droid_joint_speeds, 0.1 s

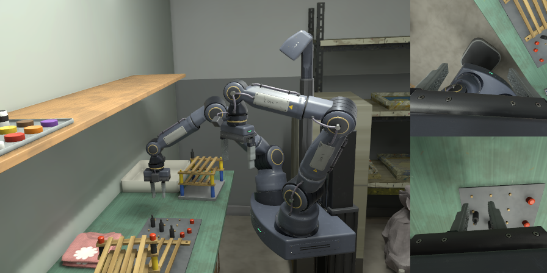R joints -25 50 -45 79 15 59 89, 557 -242 124, 0 0 -100, -97 24 0, 33. L joints -54 -12 -26 96 -23 104 54, 297 242 410, 0 0 -100, 50 -87 0, 110. Torso joints 566. Base. Camera 556 1429 793, -13 -96 -24, -99 14 -4

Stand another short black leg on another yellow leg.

[-0.13, 0.41, 0.12, -0.39, 0.11, 0.08, 0.37, 0.70, 0.00, 0.00, 0.00, 0.00, 0.00, 0.00, 0.00, 0.00, 0.000, 0.000, 0.000, 0.00]
